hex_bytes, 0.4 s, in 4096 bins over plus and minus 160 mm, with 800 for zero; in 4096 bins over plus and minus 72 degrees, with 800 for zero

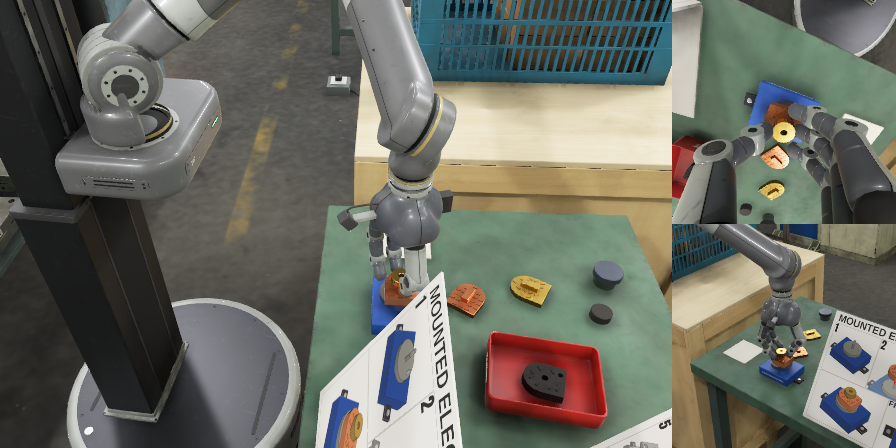R 93 676 648, 0 100 2, -23 -2 97, 26, tips 0 -26 176, 30 14 177, 0 23 179, -30 16 176. Base. Camera 1586, -1 66 75, 100 2 0

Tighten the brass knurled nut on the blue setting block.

7FF8007F97FC7FC7F6D0780076C82A80081B7FF80089C82780081D7FF800800800
